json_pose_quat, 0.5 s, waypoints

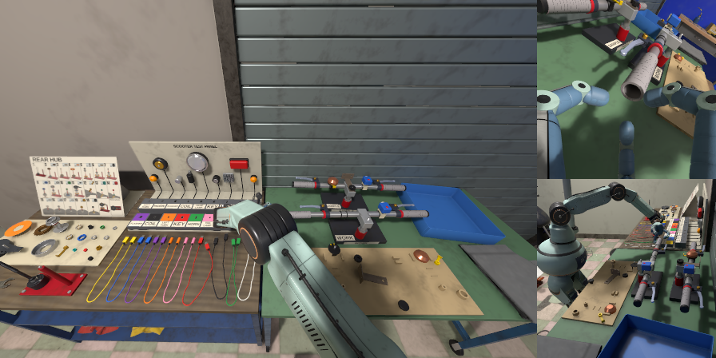R 558 137 112, 24 -93 -29, -97 -23 -7, 42, tips 0 -29 133, 25 15 132, -25 15 133. Base. Camera 57 207 740, 77 -2 -64, -3 -100 0
{"arm": {"position": [0.558, 0.137, 0.112], "rotation": [0.347, 0.617, -0.514, 0.483], "gripper": 0.042, "thumb": [0.000, -0.029, 0.133], "index": [0.025, 0.015, 0.132], "middle": [-0.025, 0.015, 0.133]}, "base": [0.000, 0.000, 0.000]}

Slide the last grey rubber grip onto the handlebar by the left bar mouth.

{"arm": {"position": [0.558, 0.115, 0.114], "rotation": [0.556, 0.601, -0.412, 0.400], "thumb": [0.000, -0.030, 0.133]}}
